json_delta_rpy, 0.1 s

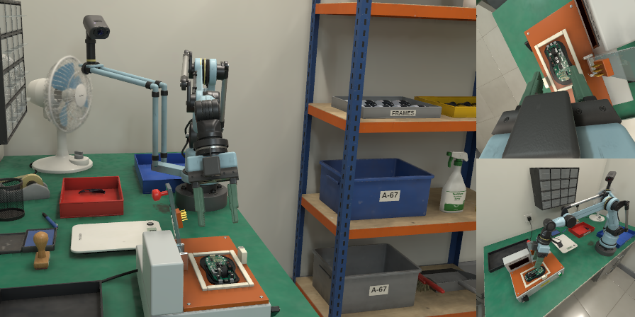R 469 349 174, 29 33 -90, 51 -85 -15, 53. Camera 1308 862 549, -84 -48 -25, -50 86 4

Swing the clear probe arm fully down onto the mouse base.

{"arm": {"position": {"x": -6.8, "y": -13.7, "z": 12.8}, "rotation": {"roll": 5.2, "pitch": 2.3, "yaw": -7.9}, "grip": 0.53}}
